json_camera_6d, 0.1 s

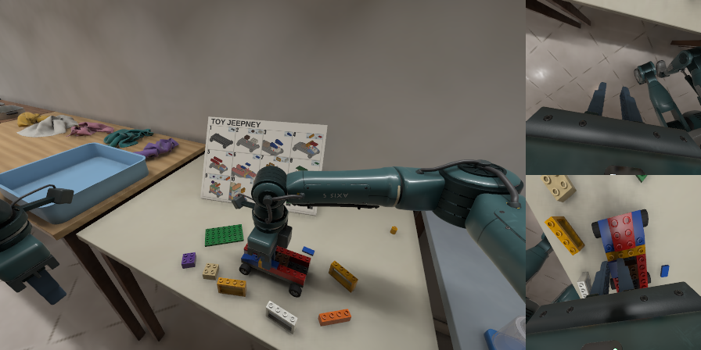R 13 198 493, 0 85 53, 41 -49 77, 15. L -350 188 347, 0 85 53, 89 24 -39, 26. Base. Camera 493, 0 -85 -53
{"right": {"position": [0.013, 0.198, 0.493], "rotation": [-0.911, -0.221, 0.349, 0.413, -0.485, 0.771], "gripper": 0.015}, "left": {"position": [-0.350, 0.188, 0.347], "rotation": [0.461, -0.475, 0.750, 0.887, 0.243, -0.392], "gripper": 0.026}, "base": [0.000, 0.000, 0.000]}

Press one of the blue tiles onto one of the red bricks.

{"right": {"position": [0.015, 0.207, 0.497], "rotation": [-0.910, -0.215, 0.354, 0.414, -0.482, 0.772], "gripper": 0.000}, "left": {"position": [-0.350, 0.189, 0.348], "rotation": [0.461, -0.474, 0.751, 0.887, 0.243, -0.392], "gripper": 0.026}, "base": [0.000, 0.000, 0.000]}
